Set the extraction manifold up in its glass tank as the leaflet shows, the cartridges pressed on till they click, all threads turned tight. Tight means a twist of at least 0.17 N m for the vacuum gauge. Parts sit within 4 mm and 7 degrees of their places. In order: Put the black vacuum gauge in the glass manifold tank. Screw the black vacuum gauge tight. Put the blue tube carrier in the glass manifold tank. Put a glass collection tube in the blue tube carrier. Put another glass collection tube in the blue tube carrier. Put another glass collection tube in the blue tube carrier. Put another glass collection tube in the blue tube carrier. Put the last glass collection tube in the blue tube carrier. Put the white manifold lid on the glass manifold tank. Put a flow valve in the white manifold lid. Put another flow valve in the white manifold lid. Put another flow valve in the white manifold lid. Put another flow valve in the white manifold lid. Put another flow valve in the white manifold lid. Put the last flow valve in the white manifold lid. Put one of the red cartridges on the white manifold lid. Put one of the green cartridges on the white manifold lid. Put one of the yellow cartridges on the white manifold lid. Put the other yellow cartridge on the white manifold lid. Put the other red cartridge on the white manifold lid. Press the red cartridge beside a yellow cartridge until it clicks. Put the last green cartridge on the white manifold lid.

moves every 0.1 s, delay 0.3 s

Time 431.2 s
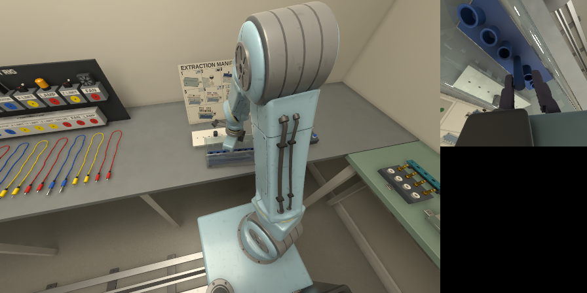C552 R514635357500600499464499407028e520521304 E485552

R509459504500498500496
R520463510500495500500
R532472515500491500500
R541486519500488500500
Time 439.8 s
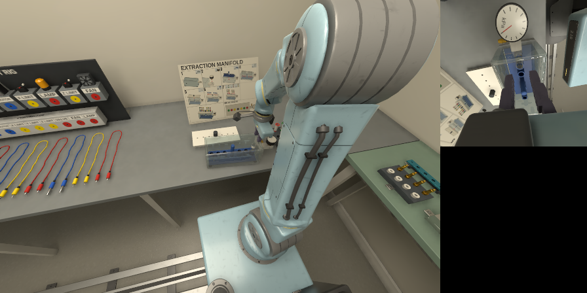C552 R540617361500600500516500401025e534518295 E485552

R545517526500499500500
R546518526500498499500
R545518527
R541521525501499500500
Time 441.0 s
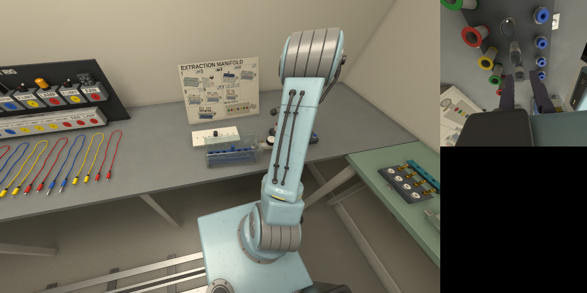C552 R582635386500600499520499402025e545534332 E485552

hold
hold
hold
R501499499500500500488
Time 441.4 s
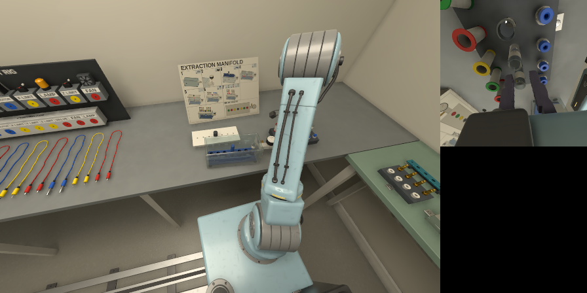C552 R582638386500600500520500402025e545535333 E485552

hold
R500500499
hold
R500499500500500500496
R500491500
R500480500
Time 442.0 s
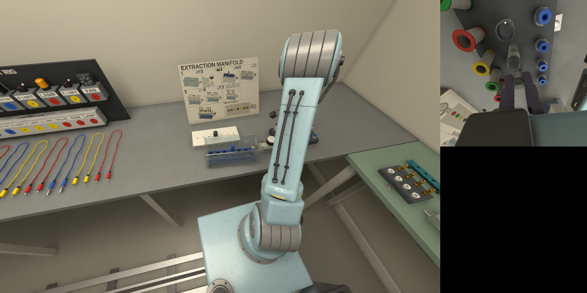C552 R582637386500600500520500402015e545535333 E485552

R498466499
R495458497
R487456493
R478459489500501500500
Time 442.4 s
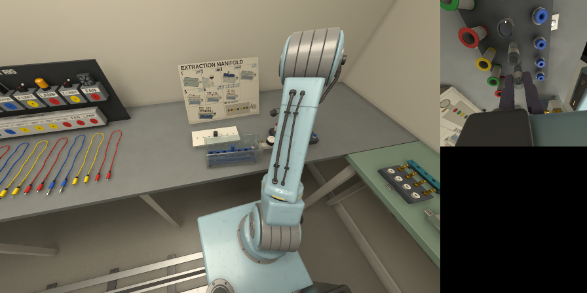C552 R582633386500600500520500402015e545533331 E485552

R468470484
R462481480499502500500
R457488478499503500500
R456491477500502500500
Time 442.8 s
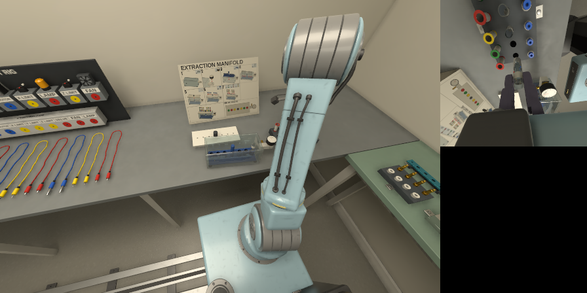C552 R577615383500600500520500402015e540526318 E485552

R456493477500502500500
R456495477500502501500
R456501478500502501500
R456508478500502500500
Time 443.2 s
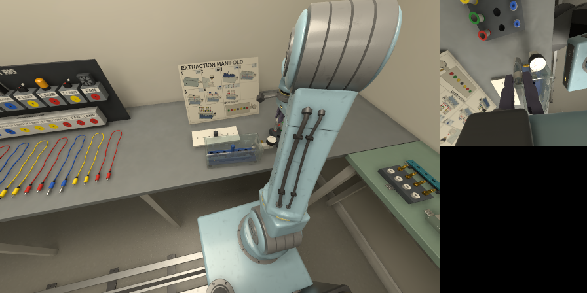C552 R558608373501600500516500401015e536520303 E485552

R462519481499502500500
R471527485
R481531490500501500500
R490529495
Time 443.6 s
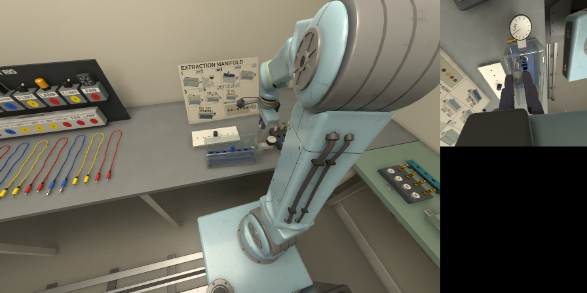C552 R539608363501600500513500401015e535517291 E485552

R497522498
R500513500
hold
R500501500
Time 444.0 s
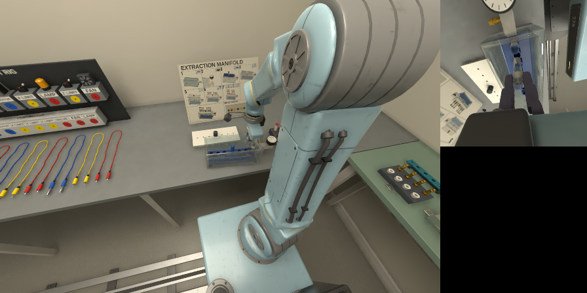C552 R530621359501600500511500401015e532518295 E485552

R500500500
hold
hold
R500501500
R500503500
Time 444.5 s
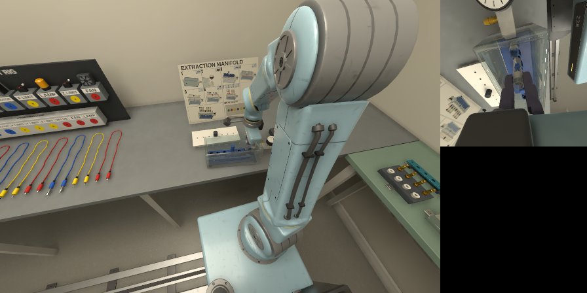C552 R530624358501600500511500401015e531518297 E485552

R500506500
R500508500
R499511500
R500513500
R500514500
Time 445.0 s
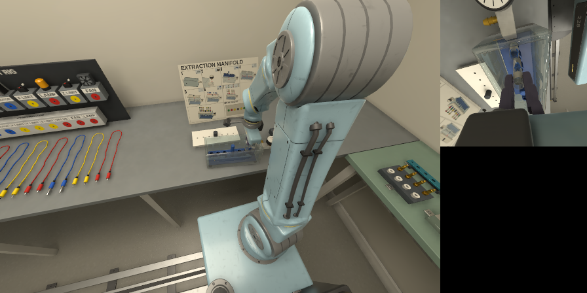C552 R530626358501600500512500401015e530518298 E485552

R500512500
R500509500
R500506499
R500504500
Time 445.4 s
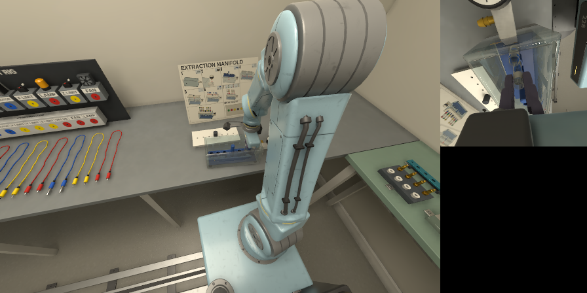C552 R530631358501600500512500401015e529520302 E485552

R500501500
hold
hold
R500500500500500501510
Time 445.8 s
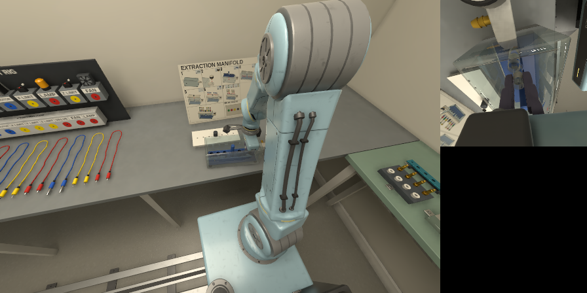C552 R530634358501600500512500401015e528521304 E485552

R500500500500500501509
R500500500500500500500
hold
R500498500
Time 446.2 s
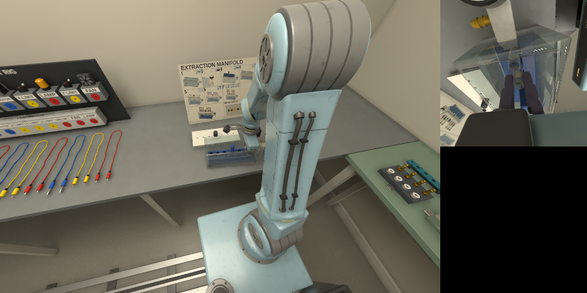C552 R530634358500600500511500401015e528521304 E485552

R500489501
R501478502
R505467503
R512462506
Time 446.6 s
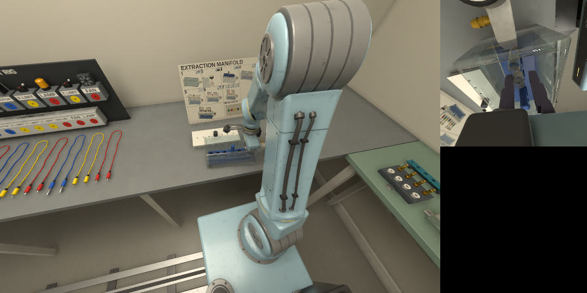C552 R530634358500600500512500401024e528520304 E485552

R524472511500499500500
R535487517500498500500
R543498521500498500500
R547501522500498500500
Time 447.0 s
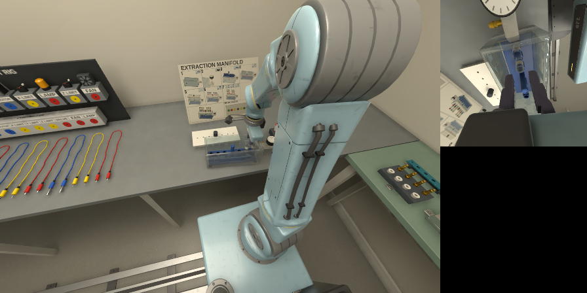C552 R532621360500600500511500401024e532518296 E485552

R550502524500498500500
R549503524500498500500
R549504523500498500500
R549505523500498499500
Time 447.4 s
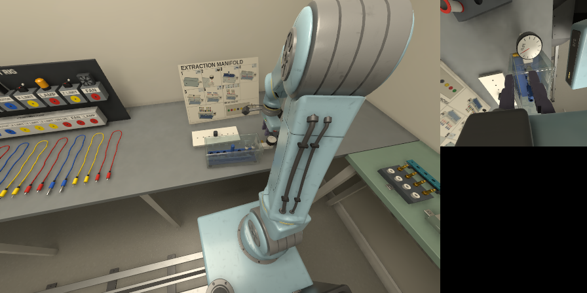C552 R550617368500600500514500401024e534519302 E485552

R548508523500498499500
R546514522500498500500
R539522519500498500500
R530530515
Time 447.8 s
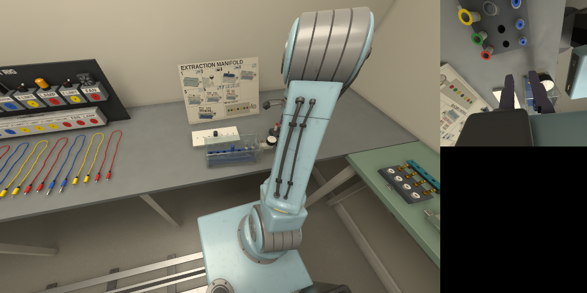C552 R572619379500600499518499402024e540525317 E485552

R516530509
R505526503
R500518500
R499512500
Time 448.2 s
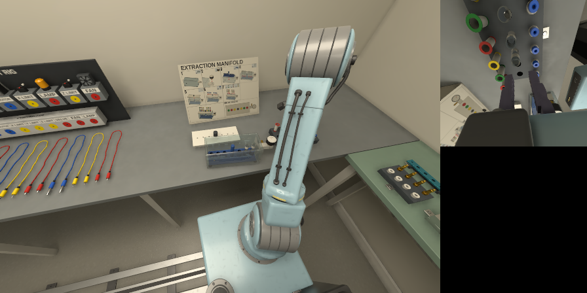C552 R589629387500600499521499402024e548534331 E485552

hold
hold
R500500500
hold
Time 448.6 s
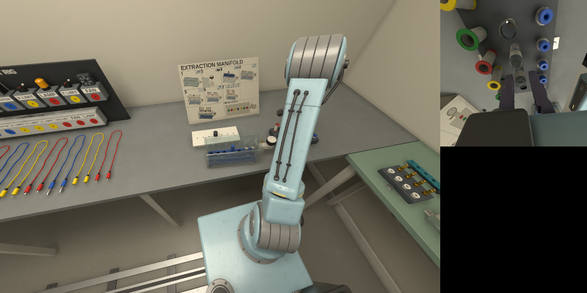C552 R591637388500600499521499402024e550537336 E485552

hold
R500500499
R500500498500500500489
hold
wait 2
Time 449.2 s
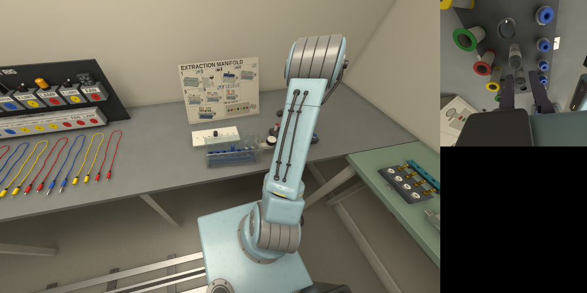C552 R591638388500600499521499402024e550537336 E485552

R500500500500500500496
hold
R500498500
R500490500
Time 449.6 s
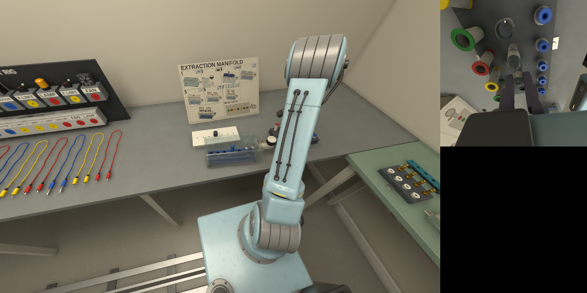C552 R591638387500600499521499402015e550537335 E485552

R500478500
R498464499
R493456497
R484454493
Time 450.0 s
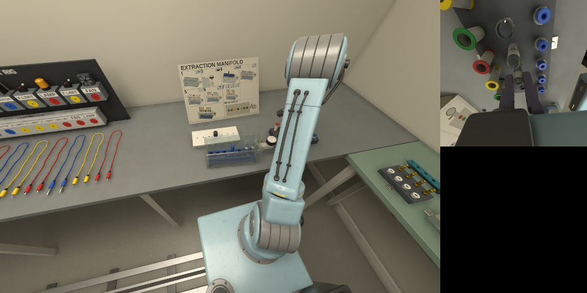C552 R591636387500600499521499402015e550536334 E485552

R475458488500501500500
R466468484
R458476482500502500500
R454486481500502500500
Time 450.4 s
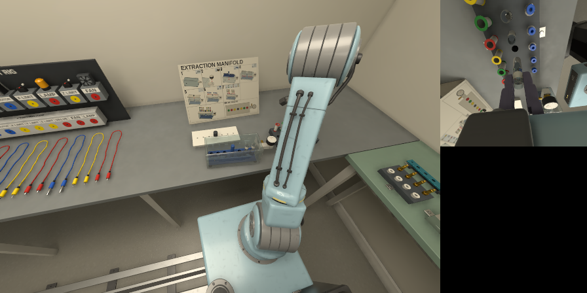C552 R587618386500600499520499402015e546530325 E485552

R452493479
R451497478500502500500
R452499479
R451499479499502501500
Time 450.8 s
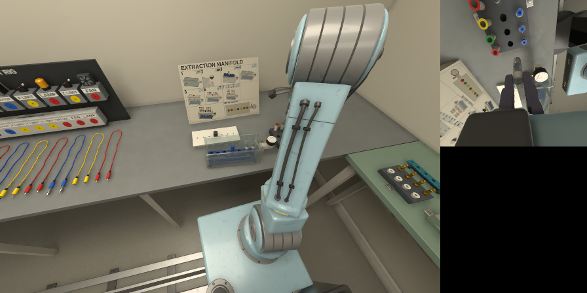C552 R570607378501600500518500402015e539522310 E485552

R452499480499502501500
R451501479500502500500
R452505479500502500500
R459517482
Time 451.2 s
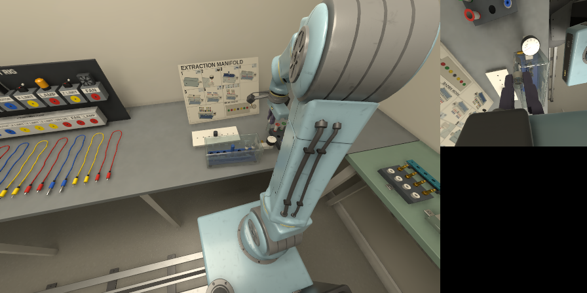C552 R548606369501600500515500401015e535518296 E485552

R467530486500501500500
R479535491500501500500
R490532496
R497524499
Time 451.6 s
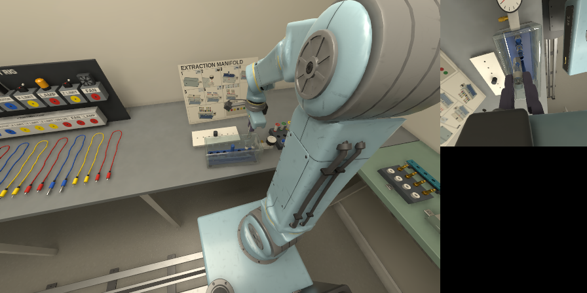C552 R528609360501600500512500401015e534516289 E485552

R500514500
R501507500
R500502500
hold
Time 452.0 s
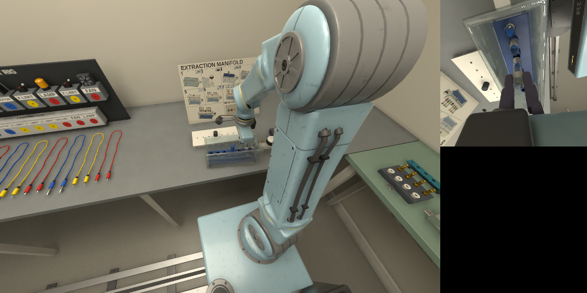C552 R522623357501600500511500401015e530518295 E485552

hold
R500502500500500501500
R500504500
R500506500
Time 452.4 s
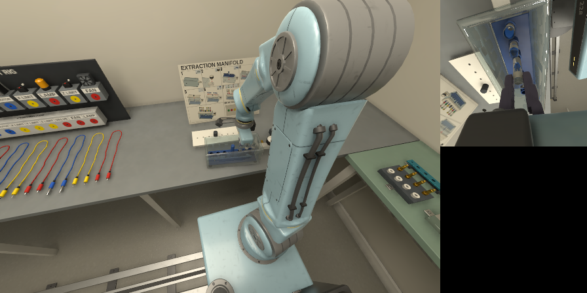C552 R522624357501600500511500401015e530518296 E485552

R500508500
R500511500
R500513500
R500514500
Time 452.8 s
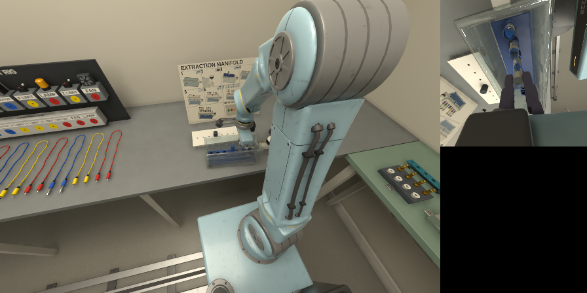C552 R522626357500600500511500401015e529518297 E485552

R500512500
R500510500
R500506500
R500503499
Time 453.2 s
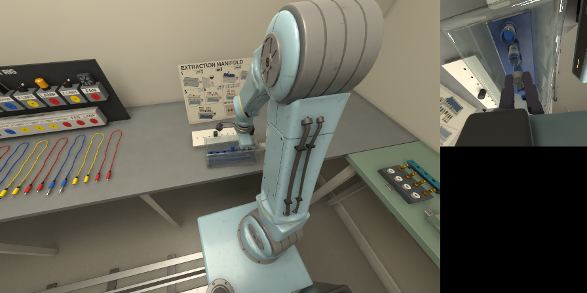C552 R522631357500600500511500401015e527520301 E485552

hold
hold
hold
R500500500500500500510
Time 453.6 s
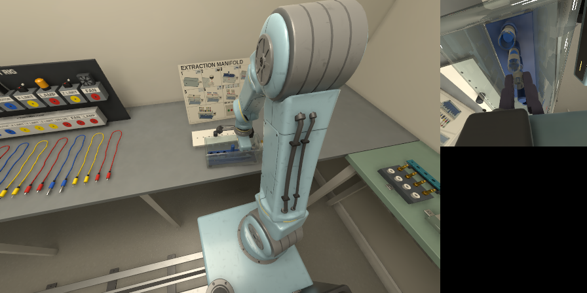C552 R522634357500600500511500401015e527520304 E485552

hold
hold
hold
R500494501
R500485501
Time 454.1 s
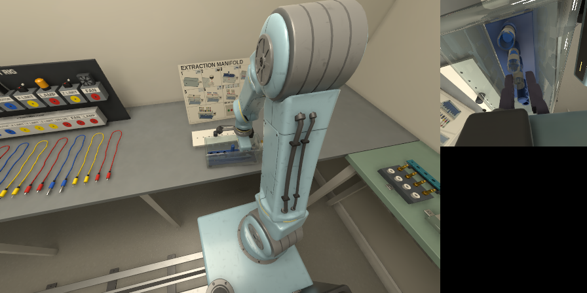C552 R522634357500600500511500401025e527521304 E485552

R502474502
R506464503
R514462506
R525466510500499500500
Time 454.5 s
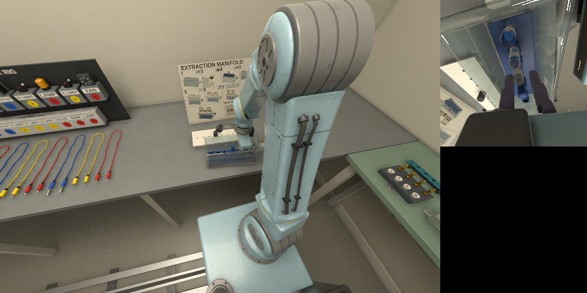C552 R522631357500600500511500401025e527520301 E485552

R535476515500498500500
R542488518
R547497520500499500500
R548503520500498500500
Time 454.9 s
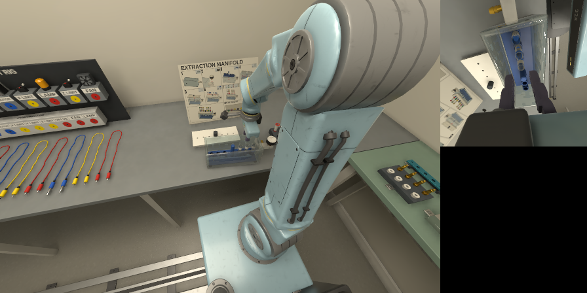C552 R529616360500600500512500401025e533517293 E485552

R547506519500498499500
R547508520500498499500
R546509520
R548509520500499500500
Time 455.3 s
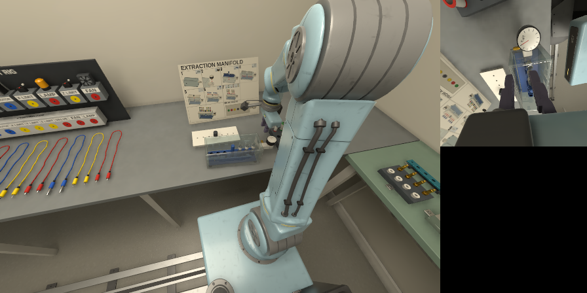C552 R548613368499600500515500401025e535519299 E485552

R547509519500499500500
R547509519500498500500
R546510520
R546513519501499499500
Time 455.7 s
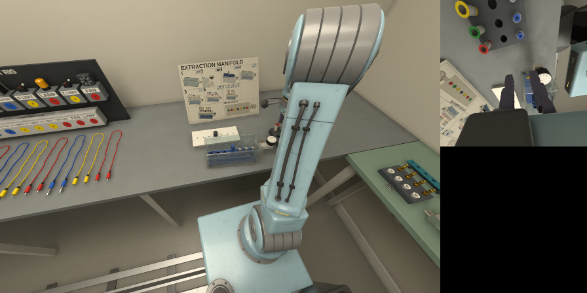C552 R569617377499600499517499401025e539523313 E485552

R541519517501499499500
R532528513500499500500
R519531508500499500500
R507527504
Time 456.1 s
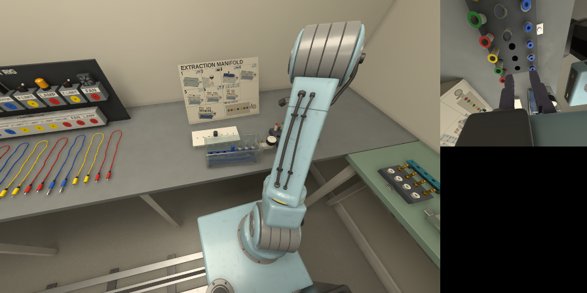C552 R590622386500600499519500402025e548531327 E485552

R500518500
R499513500
R500508500
hold
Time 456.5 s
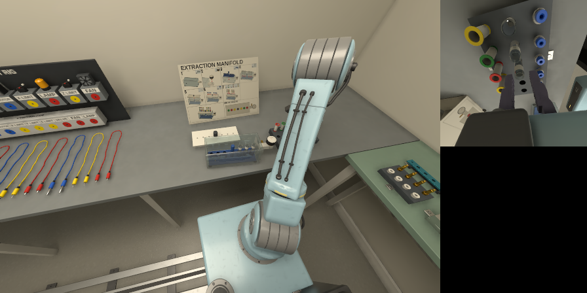C552 R599634390499600499521500402025e555539336 E485552

hold
hold
R500500499
R500500498500500500488
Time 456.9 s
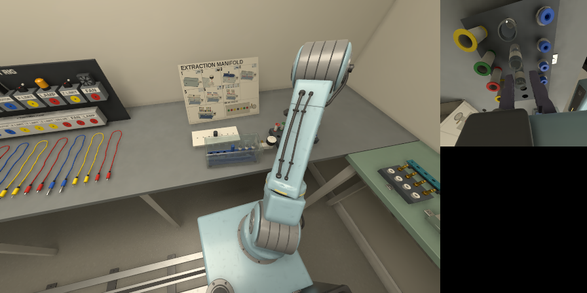C552 R599638390500600500521500402025e555540338 E485552

hold
hold
hold
R500500500500500500496
hold
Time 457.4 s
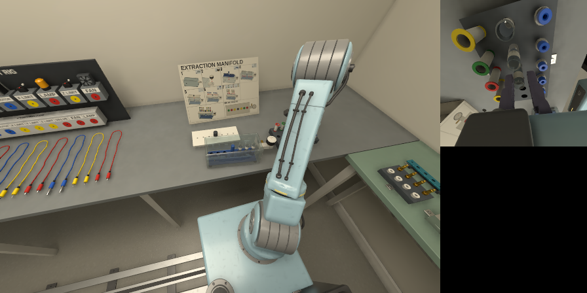C552 R599638389500600500521500402016e555540337 E485552

R500499500
R500490500
R500478500
R497464499
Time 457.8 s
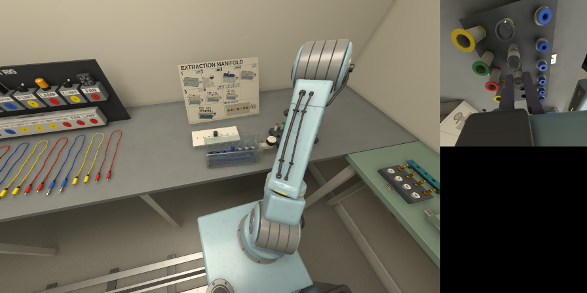C552 R599638389500600500521500402015e555540337 E485552

R493455497
R484453494
R474458491500501500500
R464468487
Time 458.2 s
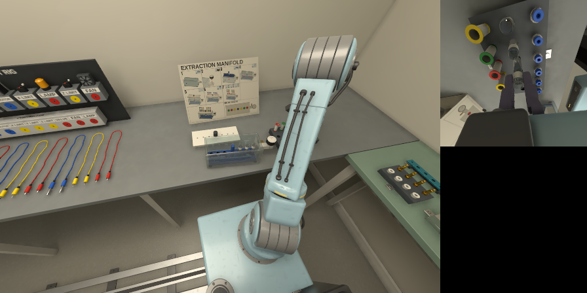C552 R598628389500600500521500402015e553536333 E485552

R457478484499501500500
R452486483499501500500
R450493483500502500500
R450497482
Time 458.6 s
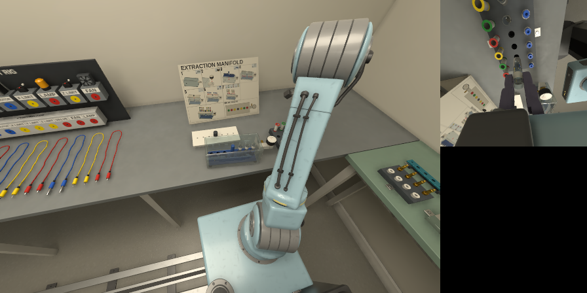C552 R588610385500600500520500402015e546527321 E485552

R450499482500501500500
R449500482500501500500
R449500482
R450499482500502501500
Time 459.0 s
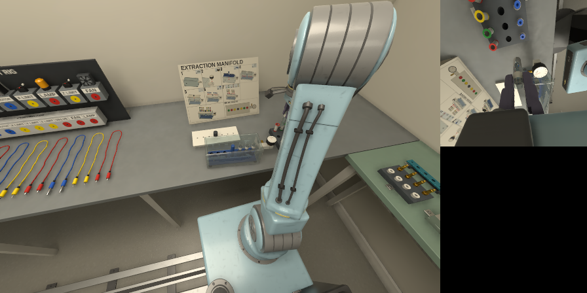C552 R566606377500600500517500402015e538521307 E485552

R449499482
R450499482499501500500
R450500483499501500500
R450501482500502500500
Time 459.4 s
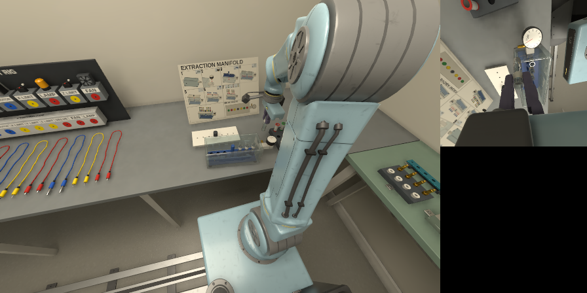C552 R543606369500600500515500401015e535518295 E485552

R452504483
R457516485500501501500
R464529488
R479535493500501500500
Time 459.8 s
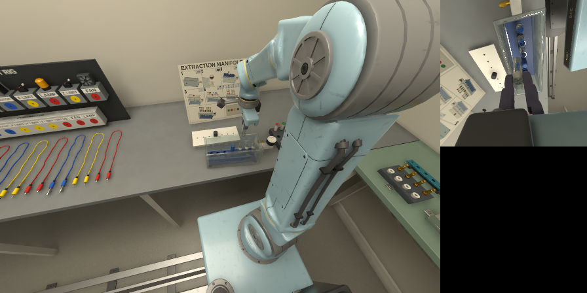C552 R521606361501600500513500401015e533517289 E485552

R490533496
R496525498
R499514500
R501507500
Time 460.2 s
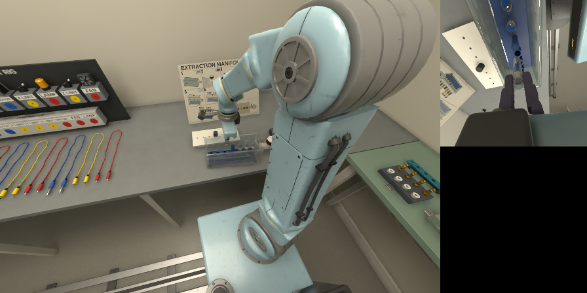C552 R506616356501600500511500401015e528517292 E485552

hold
R500500500
hold
hold
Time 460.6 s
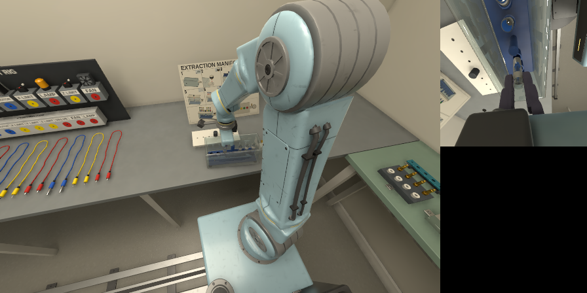C552 R505624355501600500511500401015e525519296 E485552

R500502500
R500504500500500501500
R500506500
R500508499
R500511499
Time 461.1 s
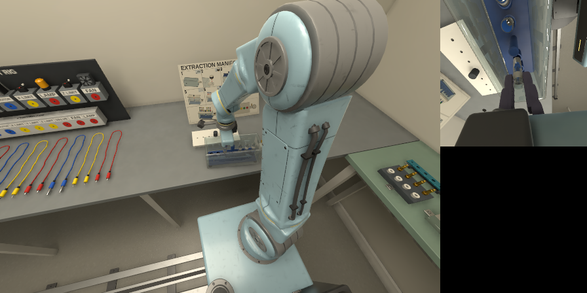C552 R505625355500600500511500401015e525519297 E485552

R500513500
R500514500
R500513500
R501509500
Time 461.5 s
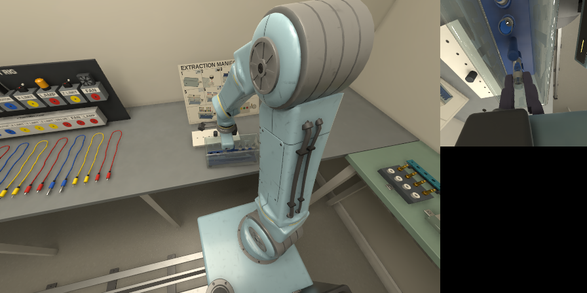C552 R505629355500600500511500401015e524519299 E485552

R500506500
R500503500
hold
hold
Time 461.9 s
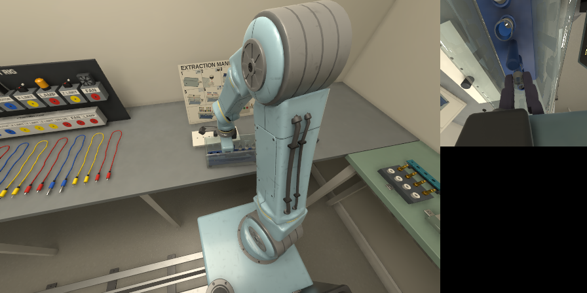C552 R505634355500600500511500401015e522521303 E485552

R500500500500500500510
R500500500500500500509
hold
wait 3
R500498500
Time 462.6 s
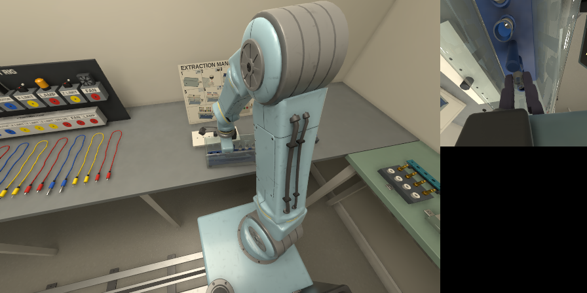C552 R505634355500600500511500401015e522521303 E485552

R500490501
R500479502
R504468502
R510461503
